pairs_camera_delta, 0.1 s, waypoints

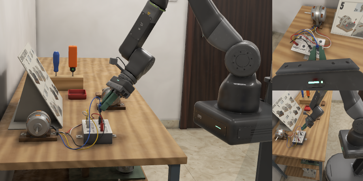R -119 58 1430, -64 74 -19, -49 -21 84, 9. Camera 484, 4 -97 -23

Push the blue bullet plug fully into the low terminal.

position x=-4 y=+12 z=+3 rotation rx=+0.0 ry=-0.1 rz=+0.1 grip=-9
